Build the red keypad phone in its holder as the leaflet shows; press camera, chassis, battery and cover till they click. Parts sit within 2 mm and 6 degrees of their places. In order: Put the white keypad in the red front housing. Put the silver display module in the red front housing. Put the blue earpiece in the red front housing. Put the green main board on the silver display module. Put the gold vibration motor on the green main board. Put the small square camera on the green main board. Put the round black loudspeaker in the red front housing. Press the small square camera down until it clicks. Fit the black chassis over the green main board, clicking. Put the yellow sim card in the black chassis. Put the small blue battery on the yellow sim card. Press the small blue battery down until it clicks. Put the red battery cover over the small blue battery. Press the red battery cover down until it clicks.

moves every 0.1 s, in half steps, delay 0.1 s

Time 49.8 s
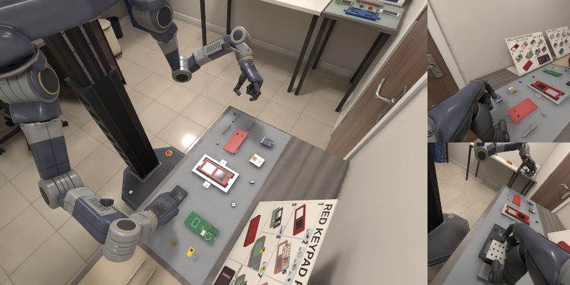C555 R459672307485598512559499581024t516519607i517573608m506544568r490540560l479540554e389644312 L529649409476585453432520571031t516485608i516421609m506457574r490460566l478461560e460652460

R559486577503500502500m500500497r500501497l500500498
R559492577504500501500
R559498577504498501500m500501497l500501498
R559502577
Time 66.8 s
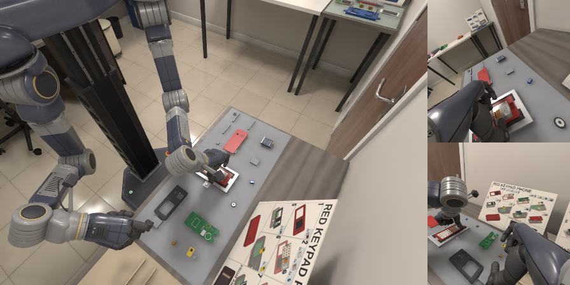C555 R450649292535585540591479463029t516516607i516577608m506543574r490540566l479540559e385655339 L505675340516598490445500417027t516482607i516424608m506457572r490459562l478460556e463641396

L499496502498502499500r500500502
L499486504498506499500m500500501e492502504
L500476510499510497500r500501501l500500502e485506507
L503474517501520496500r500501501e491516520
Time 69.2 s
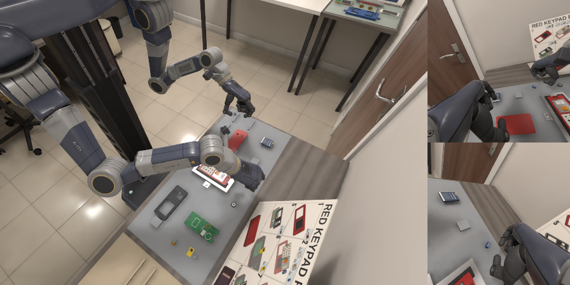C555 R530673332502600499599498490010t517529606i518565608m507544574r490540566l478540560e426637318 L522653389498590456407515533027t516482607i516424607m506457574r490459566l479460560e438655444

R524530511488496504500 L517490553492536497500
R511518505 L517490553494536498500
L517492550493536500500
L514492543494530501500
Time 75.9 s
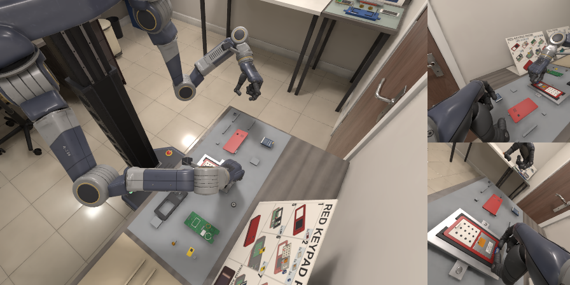C555 R512679336503600499558499581004t518533607i518559609m507545563r490543555l478542551e420635311 L529649409476585452432520570027t516482607i516424607m506457574r490459566l479460560e465654432

R500502500501500506500
hold
hold
hold
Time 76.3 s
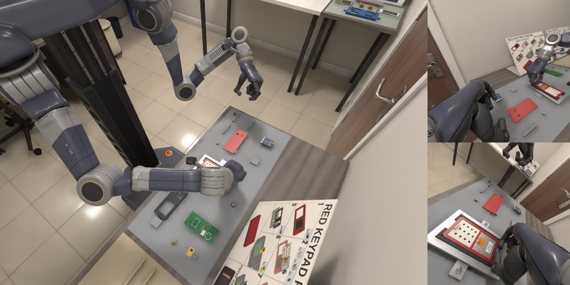C555 R512679336498600500559501581004t518533607i518559608m507545563r490543555l478542551e424632310 L529649409476585452432520570027t516482607i516424607m506457574r490459566l479460560e465654432

hold
R499500502t501508497i502492496
Rt500503499i500497499
Rt500499500i500501500
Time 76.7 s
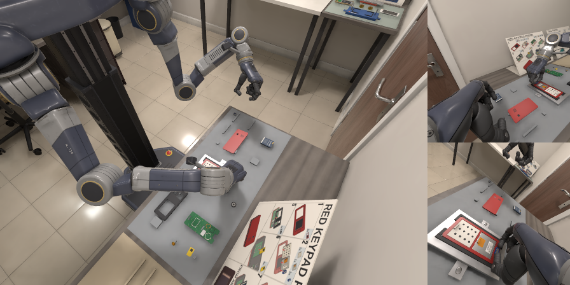C555 R512679336498600500559501581004t518533607i519559609m507545563r490543555l478542551e424632310 L529649409476585452432520570027t516482607i516424607m506457574r490459566l479460560e465654432

R497502501t500498500i499503500
Rt500496501i499504500
hold
Rt500499500
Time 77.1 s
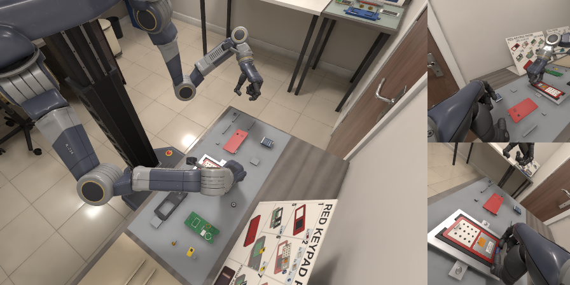C555 R512680336498600500558501581008t518530607i518561608m507545563r490543555l478542551e424632311 L529649409476585452432520570027t516482607i516424607m506457574r490459566l479460560e465654432

Ri500502500
R497498501t500501499
R497490501
R497482501i500501500m500499502r500499501l500499501e502490489
R498476499m500499506r500499502l500500503
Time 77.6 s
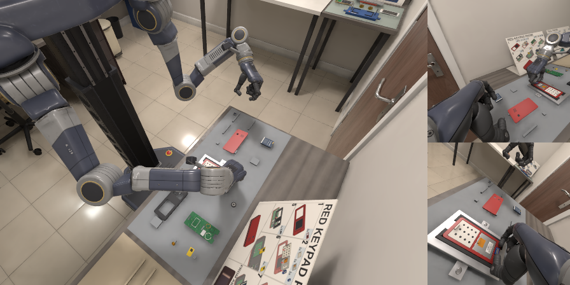C555 R512679336498600500558501581009t518530607i518564608m507545563r490543555l478542551e424632310 L529649409476585452432520570027t516482607i516424607m506457574r490459566l479460560e465654432

R498476499m500498507r500498506l500499504
R498484499m500499507r500499504l501497504
Ri500499500m500500506r500498507l501498505
R497498501r500499505
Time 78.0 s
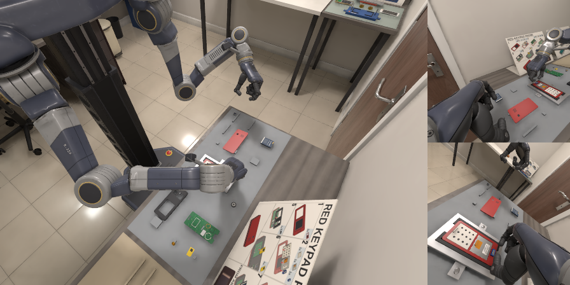C555 R512675336498600500559501581008t518530606i518564608m507543571r490541561l478539556e424630309 L529649409476585452432520570027t516482607i516424607m506457574r490459566l479460560e465654432

Rr500499505
R497496501r500500502l501500502
R495482494
R490468483498500499500t499496500i499504500
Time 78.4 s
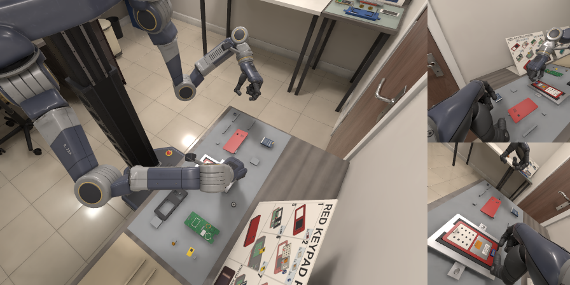C555 R512674336498600500558501581008t518530606i518563608m507543573r490540566l479539559e424630309 L529649409476585452432520570027t516482607i516424607m506457574r490459566l479460560e465654432

R479466464498500496500t499489501i499512499
R467472441498498496500t498485504i498517503m499500501
R459482426t498488503i498513503
R456492419498498496500t499492502
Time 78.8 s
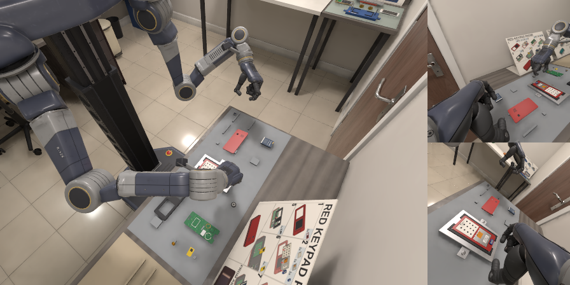C555 R507668326501600499558501582027t516518609i516577610m506543574r490540566l479539560e420630305 L529649409476585452432520570027t516482607i516424607m506457574r490459566l479460560e465654432

R454502418e460500477
R455508421498500499500t500498500
R458516423497500498500
R463524431497498498500
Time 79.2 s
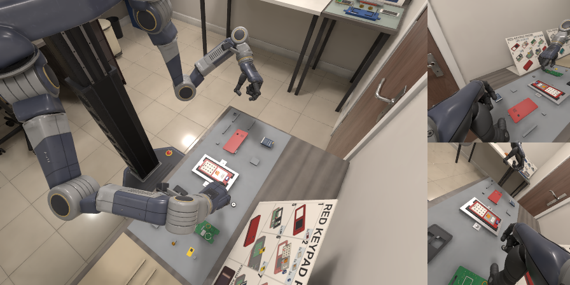C555 R497669308503600497558501582034t516513610i515580611m506543574r490540566l479539560e411630301 L529649409476585452432520570027t516482607i516424607m506457574r490459566l479460560e466654432

R469528442
R474530456498498499500
R482530470498500496500
R490526483
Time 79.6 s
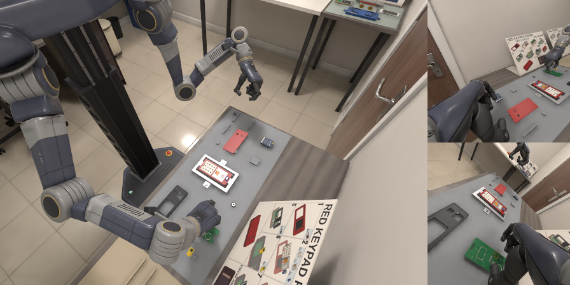C555 R491675296505600496557501582034t516513610i515580611m506543574r490540566l479539560e406631300 L529649409476585453432520570027t516482607i516424607m506457574r490459566l479460560e466654432

R495514494
R497504501
hold
hold
R499510502500498500500
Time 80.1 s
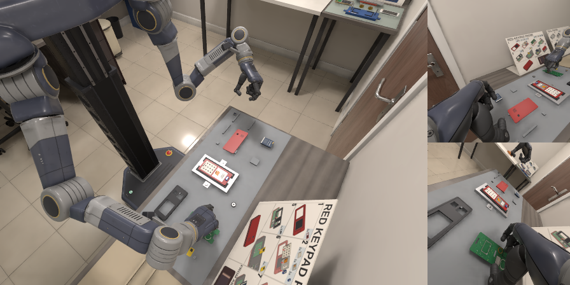C555 R490678294506600496557500582034t516513610i515580611m506543574r490540566l479539560e405633301 L529649409476585452432520570027t516482607i516424607m506457574r490459566l479460560e466654432

R497520501
R497520501500498500500
R499516502
R499508502
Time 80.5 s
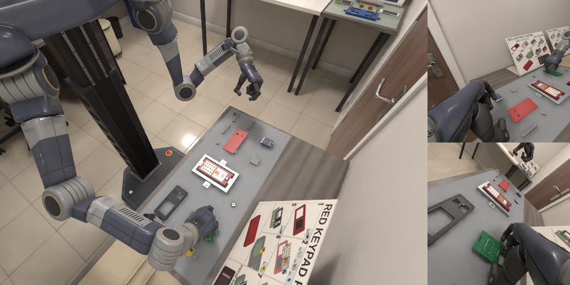C555 R490682294505600496556500583034t516513610i515580611m506543574r490540566l479539560e405633301 L529649409476585453432520570027t516482607i516424607m506457574r490459566l479460560e466654432

hold
hold
Rt501505497i501495497
hold
Ri501496497
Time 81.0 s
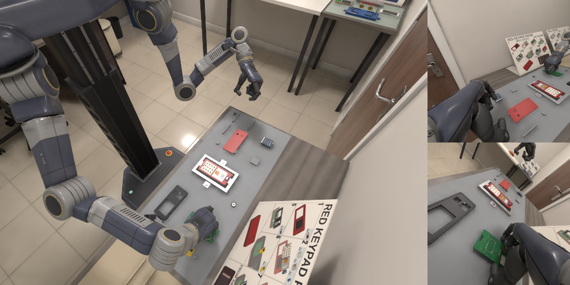C555 R490683294506600496556501583033t516514609i515580611m506543574r490540566l479539560e405633301 L529649409476585452432520570027t516482607i516424607m506457574r490459566l479460560e466654432

Rt500503499i500498499
Rt500505499i501495499
hold
Rt500501499i500498499
Rt500504499i500496499m501500498r500500498l500500498
R499492502m501500497r500500497
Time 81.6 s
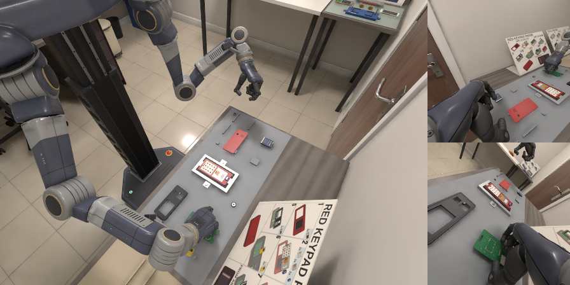C555 R490683294506600496556500583026t516518607i516575608m506543574r490540566l479539560e405633301 L529649409476585452432520570027t516482607i516424607m506457574r490459566l479460560e466654432

R499478504l501500497e500490490
R503462521m500500497r500500497
R507454546m500500497l501501498
R512458571
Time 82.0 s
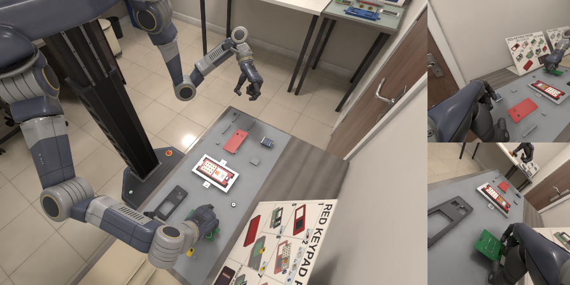C555 R491678296506600495556501583026t516518607i516575608m507543571r490540563l479539557e405632300 L529649409476585453432520570027t516482607i516424607m506457574r490459566l479460560e466654432

R516468591m500500497r500501498l500501498
R519478600
R519488603
R518496602e516510519
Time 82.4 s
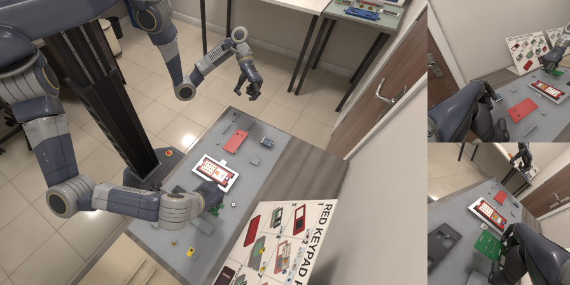C555 R494671314505600495556501583026t516518607i516575608m507544568r490541561l479540555e406635304 L529649409476585452432520570027t516482607i516424607m506457574r490459566l479460560e466654432

R517504599
R516512586
R512518574
R508524552
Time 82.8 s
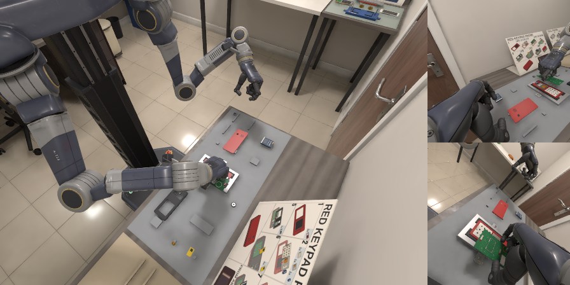C555 R499672336505600495556501583026t516519607i516575608m507544567r490541560l479540554e410638308 L529649409476585452432520570027t516482607i516424607m506457574r490459566l479460560e466654432

R504528529
R500522514
R498510503
hold
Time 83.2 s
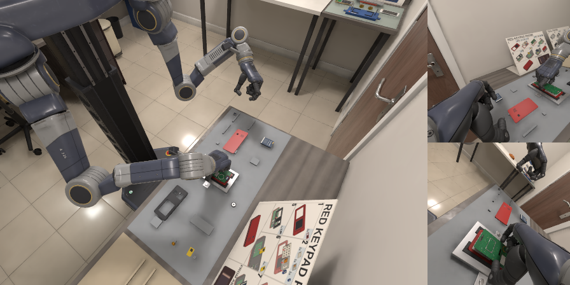C555 R501678344505600495556501583026t516519607i516575608m507544567r490541560l479540554e411640312 L529649409476585452432520570027t516482607i516424607m506457574r490459566l479460560e466654432

hold
hold
R497500501498498496500
R497504501497498493500
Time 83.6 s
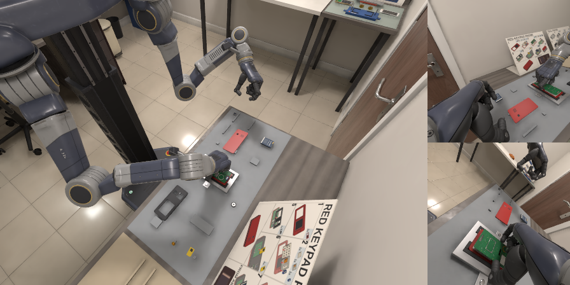C555 R501678343506600495556501583026t516519607i516575608m507544567r490541560l479540554e411640312 L529649409476585452432520570027t516482607i516424607m506457574r490459566l479460560e465654432

R496506499
R496508499499500497500
hold
hold
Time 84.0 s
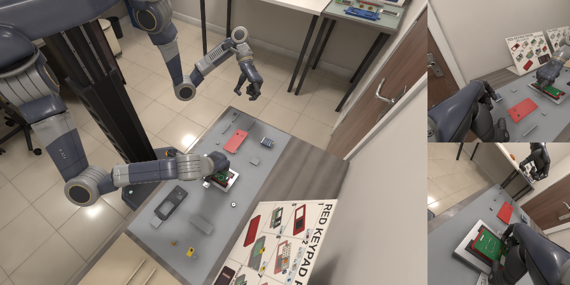C555 R500680343509599494555500584026t516519607i516575608m507544567r490541560l479540554e409641313 L529649409476585452432520570027t516482607i516424607m506457574r490459566l479460560e465654432

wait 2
R499500502t500503500i500497499
Rt500501500i500499500
R497500501t500499500i500501500
Rt499498500i500503500
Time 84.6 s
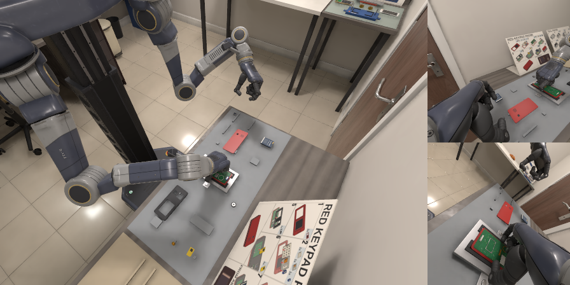C555 R501680344509599494555500583026t516518607i516575608m507544567r490541560l479540554e409641313 L529649409476585452432520570027t516482607i516424607m506457574r490459566l479460560e466654432

Rt499496501i499504500
hold
Rt500499501i499502501m500500501r500500501l500500501
Ri500501501m500500502r500500502
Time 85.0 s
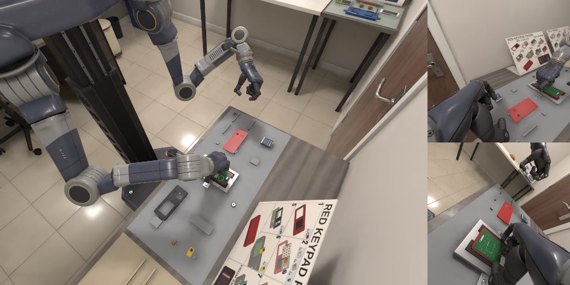C555 R500680344509599494555500583031t515515608i516579608m507544568r490541561l479540555e409641313 L529649409476585452432520570027t516482607i516424607m506457574r490459566l479460560e466654432

R498498499t501500500
R498492499
R498482499
R497476501m500500503r500500502l500499502
R497476501m500500504l501499503
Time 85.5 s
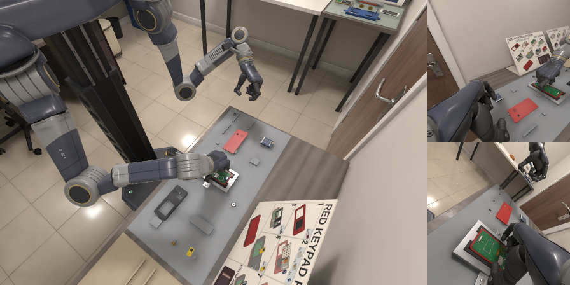C555 R500677343509599494555500583031t516515608i516580609m507544569r490541562l478540555e409641313 L529649409476585452432520570027t516482607i516424607m506457574r490459566l479460560e466654432

R499484502i500499499r500500502
R499494502m500500502r500500502l500500502
Rm500500502r500500502
Rl500500501
R497498501
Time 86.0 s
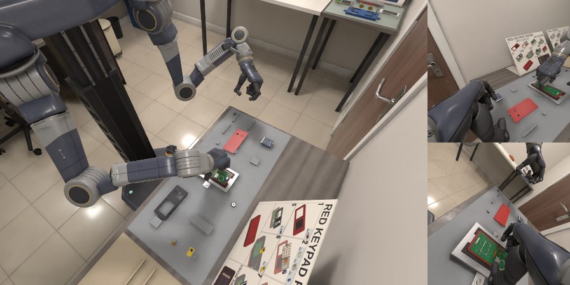C555 R500675344509599494555500583031t516515608i516579608m507543574r490540566l478539559e410640312 L529649409476585452432520570027t516482607i516424607m506457574r490459566l479460560e466654432

R497488498500504500500
R495476494500510500500t500503499i500496500
R490472483500520500500t501511499i501488500e487500491
R483476471500530500500t501511499
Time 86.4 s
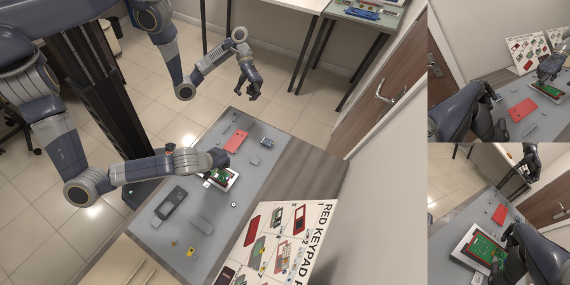C555 R500671342509599494560500580028t516517607i516577608m507543574r490540566l479539559e410640312 L529649409476585452432520570027t516482607i516424607m506457574r490459566l479460560e466654432

R478480461500534500500t501511500i501489500
R476482454502534501500t501506500
R472486449502534501500t501504500
R470490445501536503500t500500499
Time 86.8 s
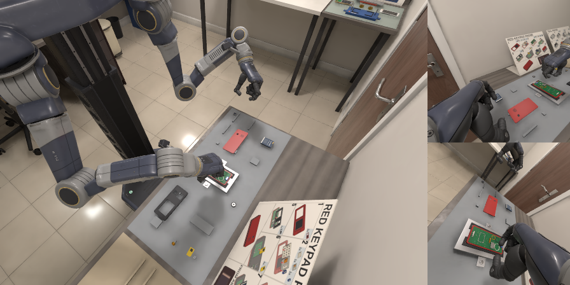C555 R495667333507600493578499562010t517529607i518564608m507543574r490540566l479539559e403643312 L529649409476585452432520570027t516482607i516424607m506457574r490459566l479460560e466654432

R468492444499536502500t499496499i500497499m500500499r500500499
R469496442500534500500t500499500i500499500m499500500r499500500
R469498440500534500500t500500499i500498499r499500500
R469500440500536500500t501504499i501497499m500500498r500500499l500500499
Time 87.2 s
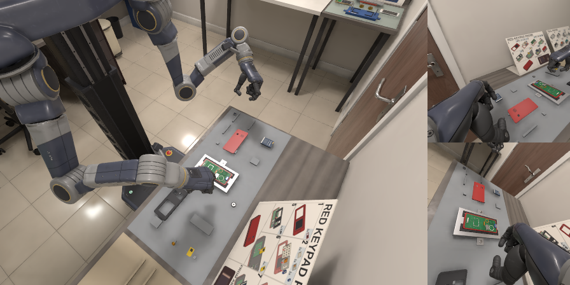C555 R488666320504600492592500539010t517528606i518562608m506543574r490540566l479539559e395646316 L529649409476585452432520570027t516482607i516424607m506457574r490459566l479460560e466654432

R467502441500536500500t500501500i500500499m501500500r501500500l500500501
R466504440501534503500t500502501i500502501m500500501e478506514
R469504440501534503500i499502501r500500501e479504512
R469506440500534500500e483506518
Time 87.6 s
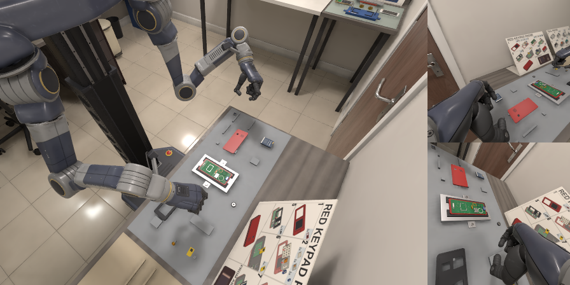C555 R481667307501600492599500513008t518530606i518563608m506543574r491540566l478539560e389649322 L529649409476585452432520570027t516482607i516424607m506457574r490459566l479460560e466654432

R467510441500536500500
R469512442500536500500
R471514446500534500500
R472518449500534500500
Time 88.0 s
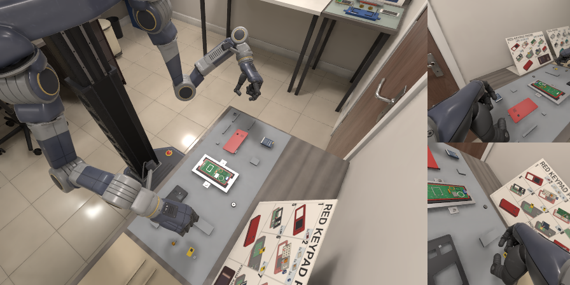C555 R474669294499600492599500485007t517531607i518563608m506543575r490540566l478539560e385651327 L529649409476585452432520570027t516482607i516424607m506457574r490459566l479460560e466654432

R474522453500534500500
R476522457500534500500
R483522469500528500500
R489522478500524500500
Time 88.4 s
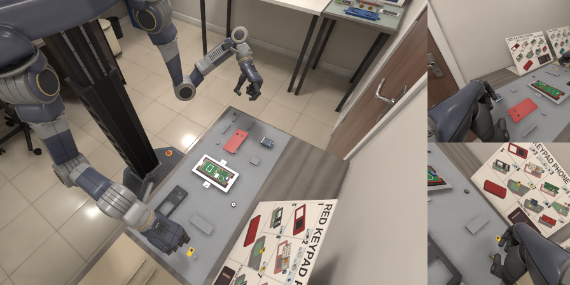C555 R469674284497600494592500460007t517531607i518563608m506543575r490540566l478539560e384653332 L529649409476585453432520570027t516482607i516424607m506457574r490459566l479460560e466654432

R492518487500520500500
R495514494500514500500
hold
R497502501
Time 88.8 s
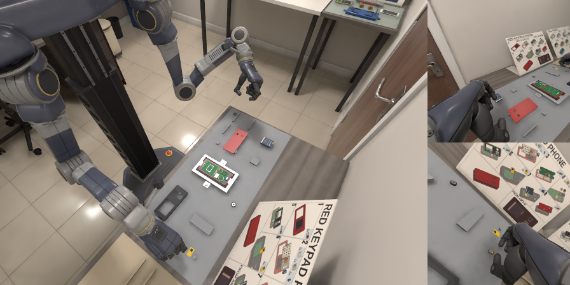C555 R467678281496600495586501449007t517531607i518563608m506543575r490540566l478539560e385653334 L529649409476585452432520570027t516482607i516424607m506457574r490459566l479460560e466654432

hold
hold
R500510500
R500520500498502499500
R497522501
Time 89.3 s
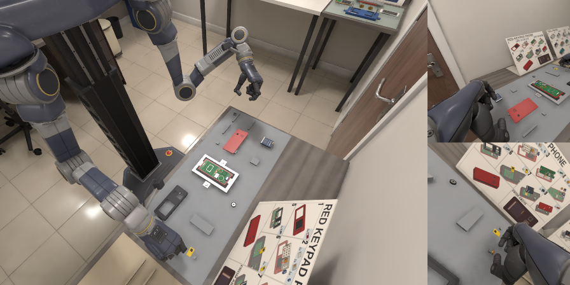C555 R468679281496600494586500449007t517531607i518563608m506543575r490540566l478539560e385654335 L529649409476585452432520570027t516482607i516424607m506457574r490459566l479460560e466654432

R497516501500500500500
R497510501
hold
hold
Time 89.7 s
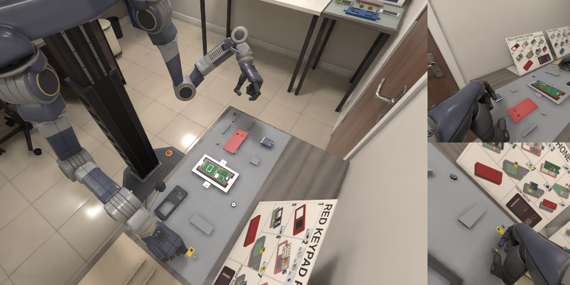C555 R467683281496600494586500448007t517531607i518563608m506543575r490540566l478539560e385654337 L529649409476585452432520570027t516482607i516424607m506457574r490459566l479460560e466654432

Rt500504500i501496500
R499498502t500505500i501495500
Ri501495500
Ri500495500
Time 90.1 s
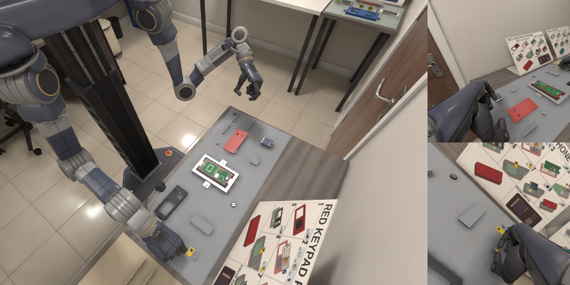C555 R467683281496600494586500448002t517535607i519559608m506543575r490540566l478539560e385654337 L529649409476585452432520570027t516482607i516424607m506457574r490459566l479460560e466654432

Rt500501500i500495500
Rt500497499i500499499
Rt501500498i501497498m500500498r500500499l501500498
Rt501502497i501497497m500500497r500500497l501500497
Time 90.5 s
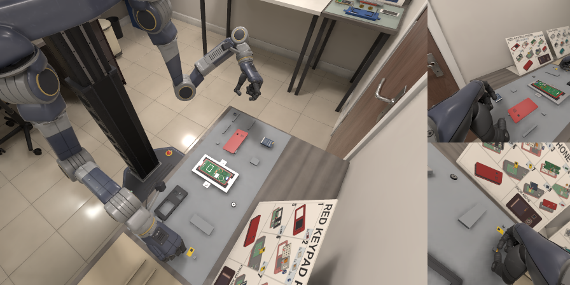C555 R467683281496600494586500448001t517534606i519557608m506543574r490540566l478539560e385654337 L529649409476585452432520570027t516482607i516424607m506457574r490459566l479460560e466654432

R499498502t500504498i500496498m500500497
R499490502i500496498m500500497r500500497l501500497
R501482503500498500500t500503499m500500497r500500497
R504482515500492500500m500500497l500500498
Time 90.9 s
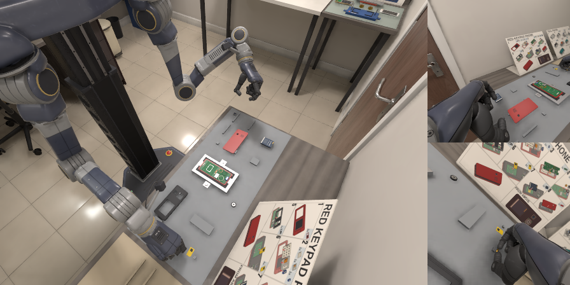C555 R468682281496600494586500449001t518534606i519556608m506543571r490540563l479539557e385654337 L529649409476585452432520570027t516482607i516424607m506457574r490459566l479460560e466654432

R507486529500484500500m500500497r500500497l500500498
R510494536500482500500
R510502536500482500500m500500497r500501498l500501498
R508508527500486500500
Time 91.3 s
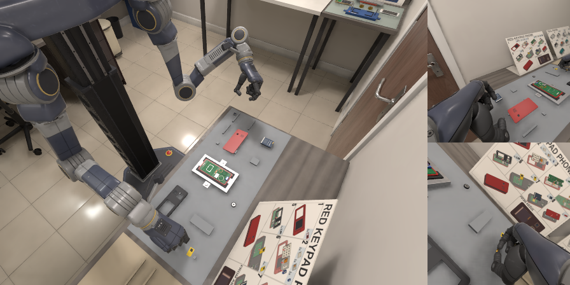C555 R470680287497600494591500459001t518534606i519556608m506543567r490540560l479540554e385654337 L529649409476585452432520570027t516482607i516424607m506457574r490459566l479460560e466654432

R503510514500492500500e494500501
R501508506500496500500m500501498r499501499l500501499
hold
hold
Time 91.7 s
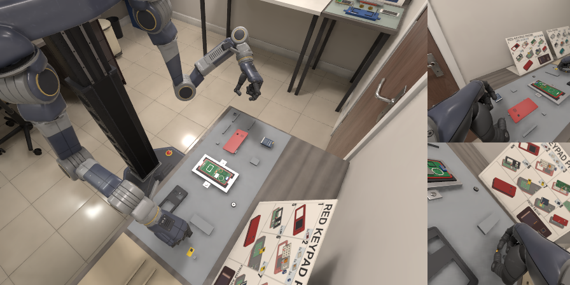C555 R471682290497600493593500464001t518534606i519556608m506544565r490541558l478541553e384654338 L529649409476585452432520570027t516482607i516424607m506457574r490459566l479460560e466654432

hold
R497504501501496498500
R497508501501492498500
R498508503
R499506504
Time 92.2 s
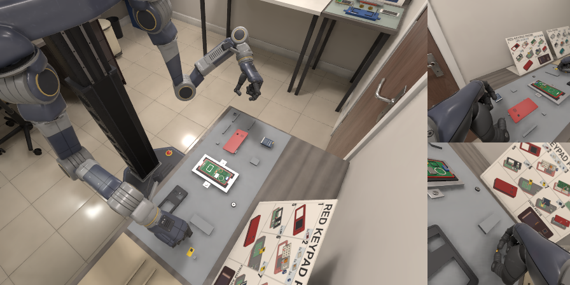C555 R471683290498600494594500467001t518534606i519556608m506544564r490542558l478541553e384654339 L529649409476585452432520570027t516482607i516424607m506457574r490459566l479460560e466654432

R499504504
R499504504i501497499r500501499
Rt500501500i500502500m500500501r500500501l500500501
Rt500494501i499509501m500500502r500500502l501498503
